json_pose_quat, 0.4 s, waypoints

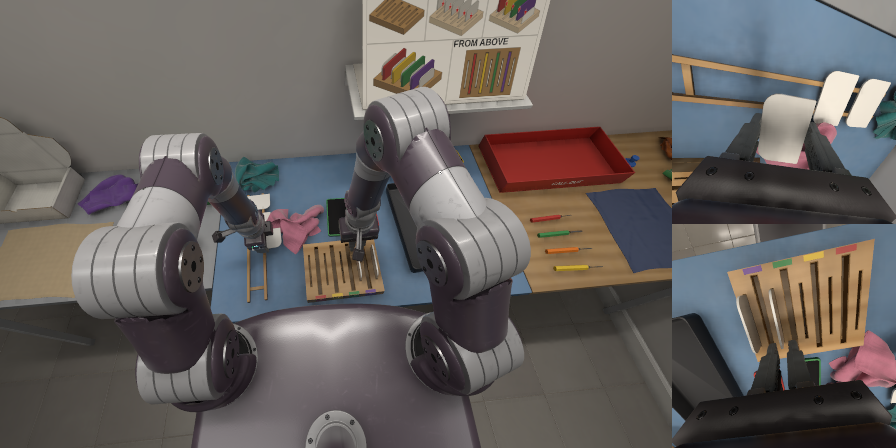R 368 -79 913, 1 0 -100, -7 100 0, 15. L 423 196 868, 21 1 -98, 97 10 21, 59. Base. Head -3 60. Camera 10 -3 1667, 49 -3 -87, -5 -100 0
{"right": {"position": [0.368, -0.079, 0.913], "rotation": [0.005, -0.034, 0.999, -0.001], "gripper": 0.015}, "left": {"position": [0.423, 0.196, 0.868], "rotation": [0.077, 0.668, 0.736, 0.074], "gripper": 0.059}, "base": [0.000, 0.000, 0.000], "head": [-0.051, 1.051]}

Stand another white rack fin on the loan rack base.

{"right": {"position": [0.366, -0.057, 0.959], "rotation": [0.006, -0.034, 0.999, 0.004], "gripper": 0.016}, "left": {"position": [0.401, 0.150, 0.890], "rotation": [0.155, 0.645, 0.740, 0.112], "gripper": 0.048}, "head": [-0.053, 1.048]}
